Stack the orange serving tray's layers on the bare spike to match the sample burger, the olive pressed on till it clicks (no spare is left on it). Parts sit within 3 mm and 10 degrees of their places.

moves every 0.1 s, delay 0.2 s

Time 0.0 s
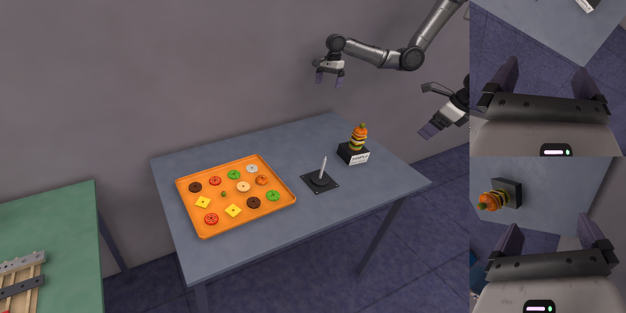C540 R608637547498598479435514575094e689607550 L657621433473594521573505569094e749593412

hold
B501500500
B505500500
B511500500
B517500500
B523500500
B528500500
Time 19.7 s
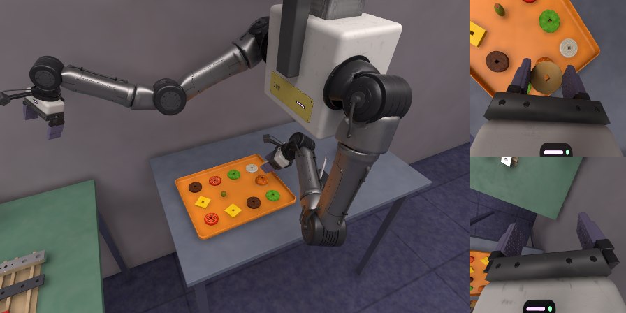C540 R355613421456589488420467551094e447601449 L535679456437574523535500594055e564658365

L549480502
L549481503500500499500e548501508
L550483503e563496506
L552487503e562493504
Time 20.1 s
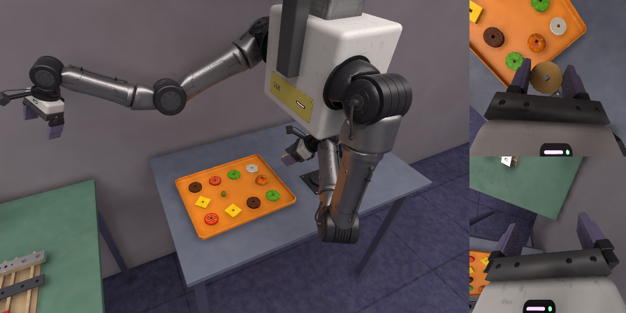C540 R355613421456589488420467550094e447601449 L557669458437574524535500594055e581659369

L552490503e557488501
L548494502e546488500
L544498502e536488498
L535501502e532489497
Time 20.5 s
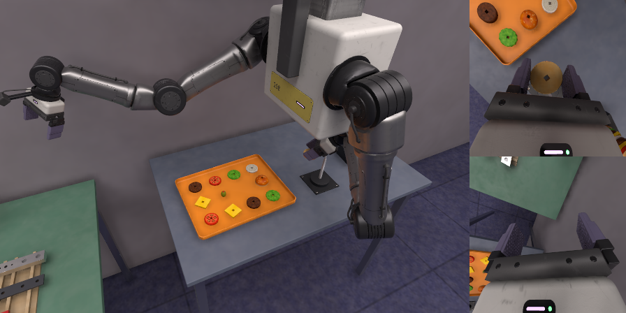C540 R355613421456589488420467550094e447601449 L578665459438575523535500594055e604655370

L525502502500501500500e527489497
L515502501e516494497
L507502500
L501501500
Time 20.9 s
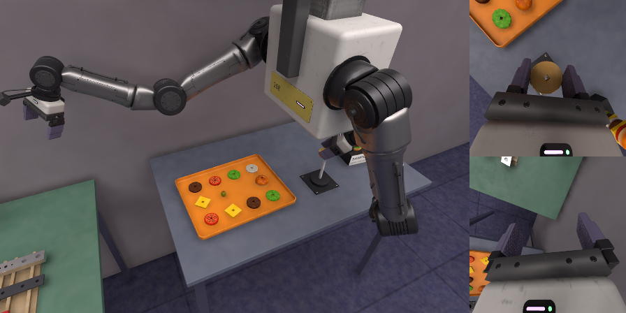C540 R355613421456589488420468550094e447601449 L589665460438574524536500593055e614652370

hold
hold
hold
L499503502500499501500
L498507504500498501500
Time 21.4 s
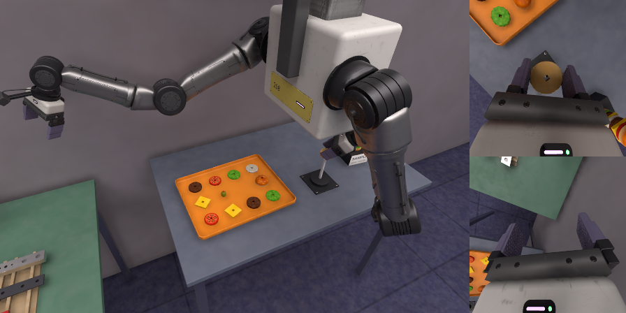C540 R355613421456589488420467551094e447601449 L590666460438575524536500593055e615651370

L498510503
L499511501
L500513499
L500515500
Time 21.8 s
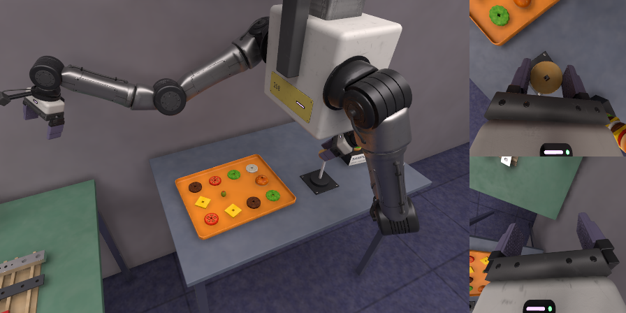C540 R355613421456589488420467551094e447601449 L589669461437574523534500594055e614651370

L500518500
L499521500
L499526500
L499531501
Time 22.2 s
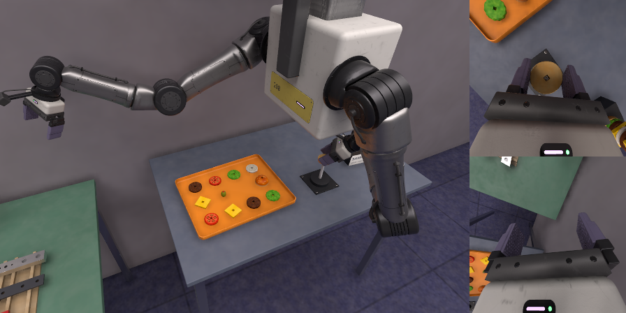C540 R355613421456589488420467551094e447601449 L589676461437574523535500594055e613652369

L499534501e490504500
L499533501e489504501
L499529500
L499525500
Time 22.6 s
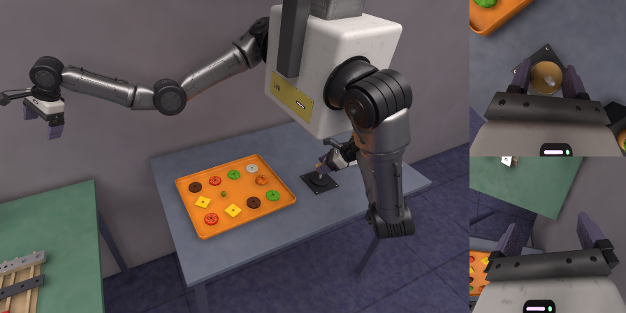C540 R355613421456589488420467551094e447601449 L589689461437574523535501594055e610653369

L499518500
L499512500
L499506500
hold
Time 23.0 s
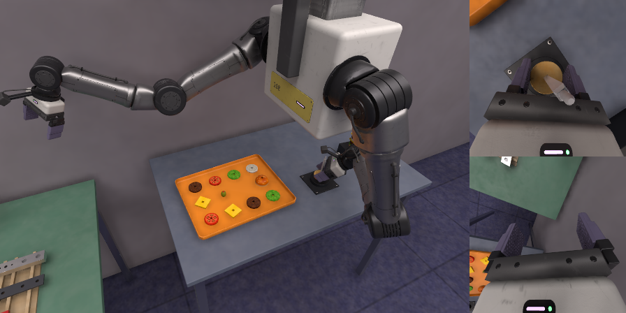C540 R355613421456589488420467550094e447601449 L589697461437574523534500594055e608654370

hold
L499500500500500500518
hold
hold
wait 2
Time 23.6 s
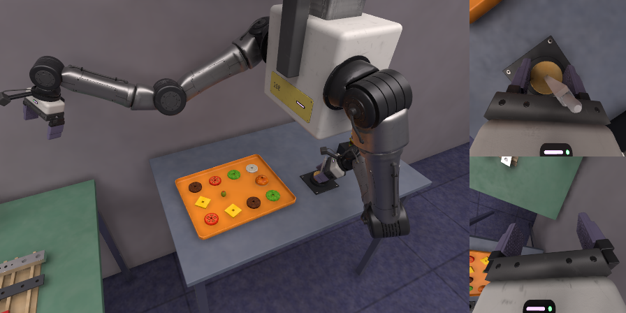C540 R355613421456589488420467550094e447601449 L589698461437574523534500594062e608654370

hold
L500498501
L500487501
L500474500
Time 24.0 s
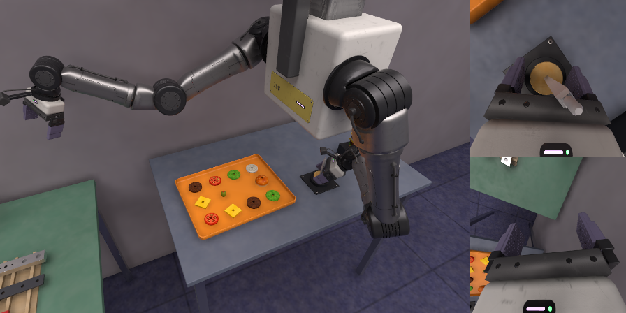C540 R355613421456589488420467551094e447601449 L589698461437574523535500594073e608654370

L501461500
L501453500e508497499
L500448500e509497502
L496449499e509497504
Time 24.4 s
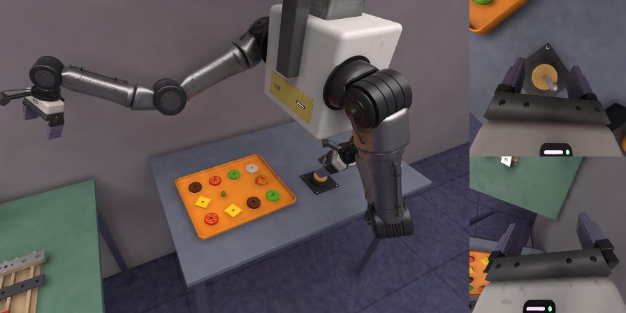C540 R355613421456589488420467550094e447601449 L589683461437574523535500594073e611652369

L484459493500499500500e503499501
L470472487500497501500e493502496
L457491482500496501500e483505490
L454506481500497500500e477506486
